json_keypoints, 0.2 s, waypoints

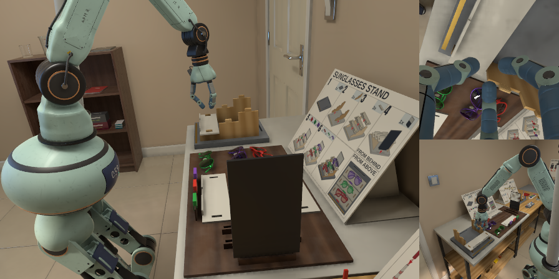R 390 220 147, 9 -2 -100, 100 1 9, 25, tips 0 -21 147, 18 10 147, -18 10 147. Base. Camera 386 -872 473, 0 92 -40, 100 -3 -9
{"arm": {"points": [379.4, 222.4, 266.6, 367.8, 220.2, 145.1, 412.4, 220.7, 149.1], "thumb": [0.0, -20.5, 146.5], "index": [17.5, 10.0, 146.9], "middle": [-17.6, 10.3, 146.9]}, "base": [0.0, 0.0, 0.000]}

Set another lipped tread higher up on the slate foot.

{"arm": {"points": [407.4, 166.6, 261.0, 394.4, 163.8, 139.7, 438.8, 164.5, 143.1], "thumb": [0.0, -20.8, 146.4], "index": [17.5, 9.9, 146.9], "middle": [-16.7, 9.7, 146.2]}, "base": [0.2, 0.1, 0.000]}
